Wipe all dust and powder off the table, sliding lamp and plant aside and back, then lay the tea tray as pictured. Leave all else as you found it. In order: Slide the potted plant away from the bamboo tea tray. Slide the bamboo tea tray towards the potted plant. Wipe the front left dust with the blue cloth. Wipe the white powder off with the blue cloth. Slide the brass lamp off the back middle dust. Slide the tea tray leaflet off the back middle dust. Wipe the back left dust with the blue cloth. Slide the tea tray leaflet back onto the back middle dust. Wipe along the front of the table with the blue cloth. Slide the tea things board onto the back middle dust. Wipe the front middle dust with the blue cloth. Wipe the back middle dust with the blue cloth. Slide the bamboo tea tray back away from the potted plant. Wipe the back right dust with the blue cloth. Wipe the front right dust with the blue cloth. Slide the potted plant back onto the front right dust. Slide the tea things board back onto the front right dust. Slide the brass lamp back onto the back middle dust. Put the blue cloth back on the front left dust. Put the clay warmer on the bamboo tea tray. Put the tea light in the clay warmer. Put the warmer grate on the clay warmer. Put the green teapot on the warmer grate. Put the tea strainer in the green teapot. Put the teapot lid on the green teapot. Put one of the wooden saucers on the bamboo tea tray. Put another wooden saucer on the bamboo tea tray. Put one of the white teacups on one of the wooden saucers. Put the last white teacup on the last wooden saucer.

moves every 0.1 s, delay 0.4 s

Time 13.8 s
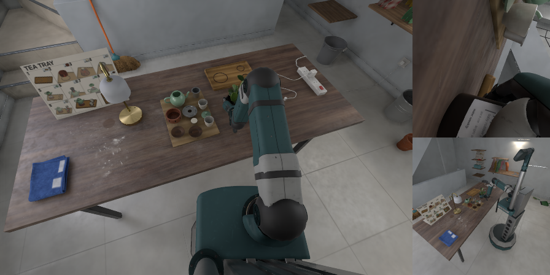C560 R542702426554546570421500561075t515500626i521589626m504591625e539590346 E500560

Rt500509500i499490500m500495499
hold
R502499499t499509500i500489500m500494499
R510499498500502500500
R519499496500504500500t499510500i500489500m500494500
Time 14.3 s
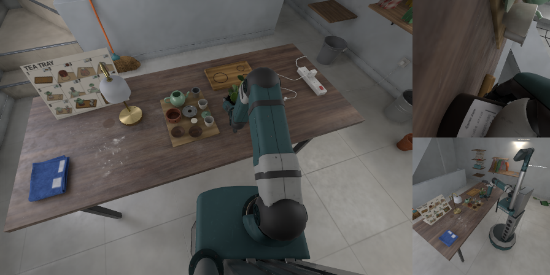C560 R542702426554546570421500561072t516502626i521588626m504590625e539590346 E500560

R528499494500505500500
R533500493500506500500
R537500492500507500500
R538500492500507500500t499512500
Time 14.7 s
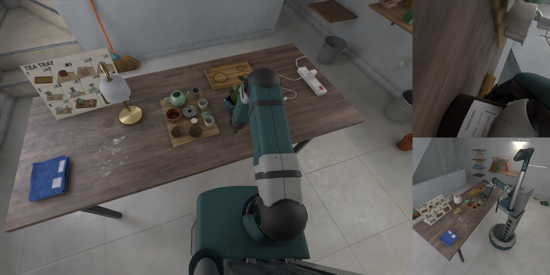C560 R545702425555546569422500563069t515502626i521586626m504587625e541590346 E500560

R538499492500507500500
R538499492500507500500
R539500492500507500500
R538500492500507500500
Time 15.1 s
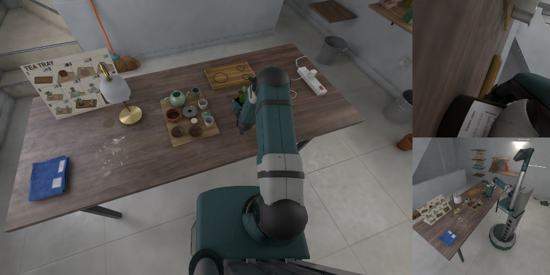C560 R559702422561546564428500569068t516502625i521585626m504586625e549589346 E500560

R538499492500507500500
R538499492500507500500
R539499492500507500500
R539500492500507500500
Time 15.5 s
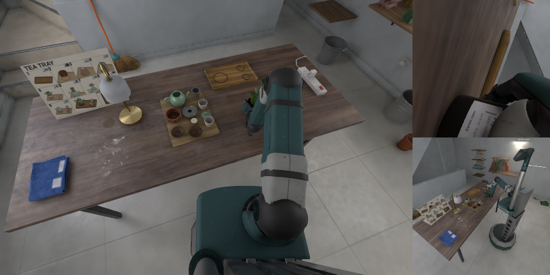C560 R575702419567547557435500576068t515502625i521585626m504586625e557589345 E500560

R538500492500507500500
R537500492500507500500
R536499492500507500500
R534499493500506500500
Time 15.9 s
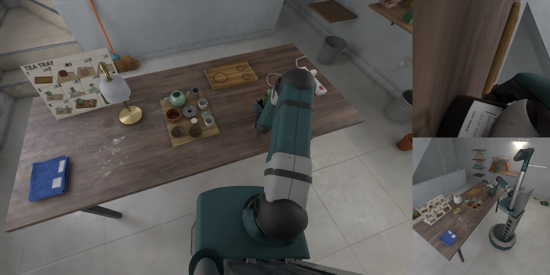C560 R591702415573547550443500582068t515502625i521585626m504586625e565589343 E500560

R527499494500505499500
R519499496500503499500
R510499498
R504499499500501500500
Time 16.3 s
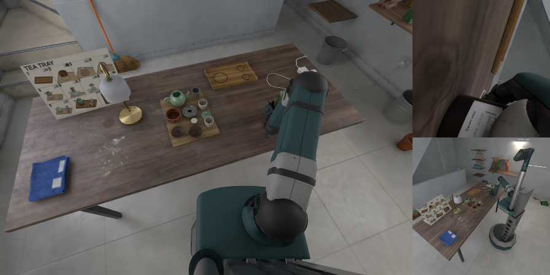C560 R606702412577547543452500588068t515502625i521585626m504586625e573590341 E500560

hold
hold
Rt500509501i499493500m500497500
Rt500503500i500498500m500499500
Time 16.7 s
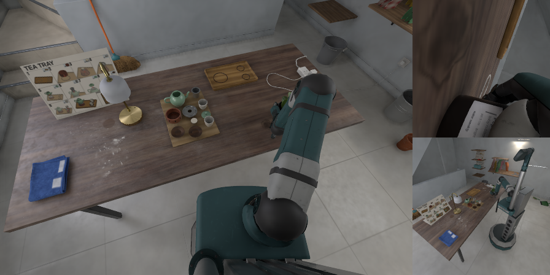C560 R613702410579546540455500589068t515502625i521585626m504586625e575590340 E500560

Rt500499500i500501500m500501500
Rt500497500i500503500m500503500
Rt499495500i500505500m500505500
R500500500t499488498i500520498m500520500
Rt500488498i500518498m500517500
Rt500492498i500511498
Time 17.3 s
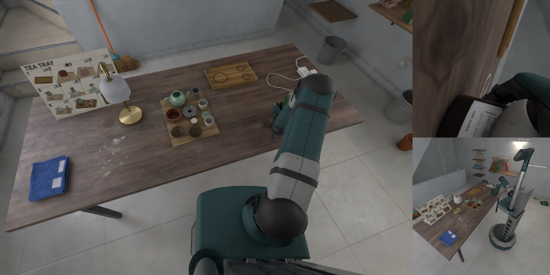C560 R613702410579546540455500590071t516501625i521586626m504587625e575590340 E500560

hold
hold
hold
hold
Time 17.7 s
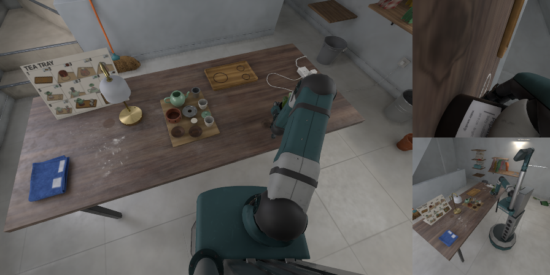C560 R613702410579546540456500590096t515488623i522605624m504605626e575590340 E500560

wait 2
R498499499
R490494495500499500500
R481489490500498500500
R475485487500497500500
R472483485500496500500
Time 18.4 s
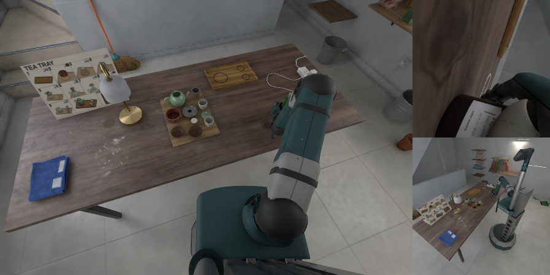C560 R613702410579546540455500590096t515487622i522605624m504606625e575590340 E500560

R466480483499495501500
R460479481499495503500
R459484483497497509500
R461491488495499515500
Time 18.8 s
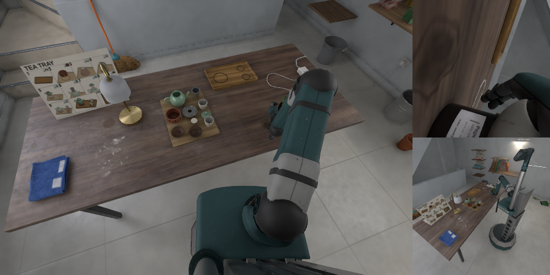C560 R604697406578546543452500588096t515487622i522605624m504606625e571583339 E500560

R466496497493502517500
R472498506493504518500
R480498518492506518500
R487498528492507517500
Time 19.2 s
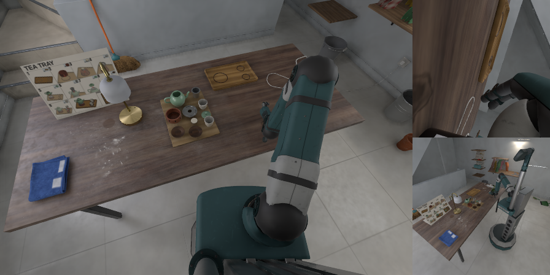C560 R588690399571555545447498585096t515487622i522605624m504606625e562571336 E500560

R491497535492508516500
R492498537492509516500
R492498538491510515500
R493498538491510514500
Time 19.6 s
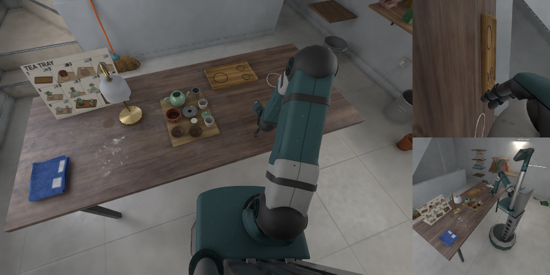C560 R578690401558573536453494588096t515487622i522605624m504606625e558566334 E500560

R494499533493509512500
R495499526495508510500
R496499515497505505500
R498499505499501502500
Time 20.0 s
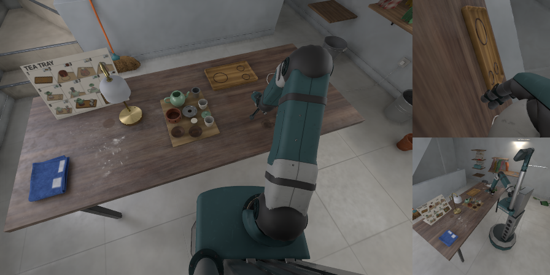C560 R574690418541590517468497595096t515487622i522605624m504606625e556569336 E500560

R499500500500500500500
hold
hold
B503500502
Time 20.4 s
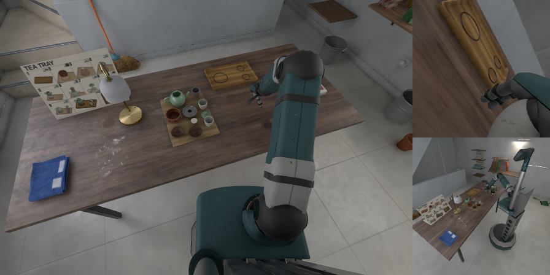C560 R572690426532595507477500597096t515487622i522605624m504606625e556573338 E500560

B513500508
B527500518
B541501528
R499502502 B552502536
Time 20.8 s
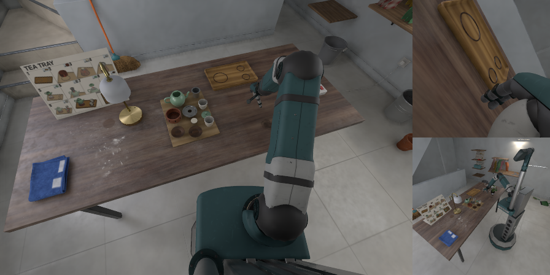C560 R572690427532595508477500597096t515487622i522605624m504606625e556573339 E500560

B559502540
R499500501 B560502539
B557502538
B551502534
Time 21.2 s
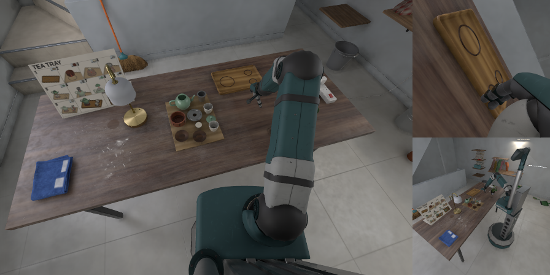C560 R572690427531595508477500597096t515487622i522605624m504606625e555573339 E500560

B539501526
R501499499 B525501515
B510500506
hold
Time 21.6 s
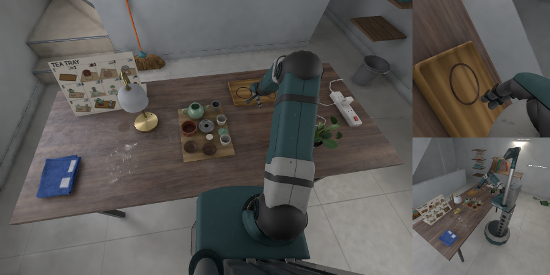C560 R572690426531595507477500597096t515487622i522605624m504606625e555572338 E500560

R500499498
hold
R500501501
hold
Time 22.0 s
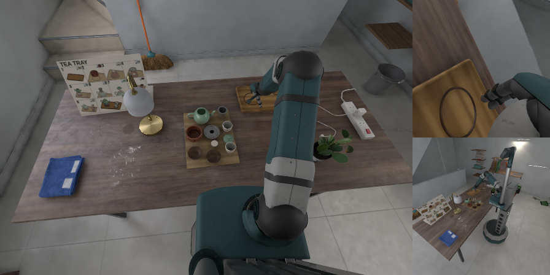C560 R572690426532595507477500597096t515487622i522605624m504606625e556572338 E500560

hold
hold
hold
hold
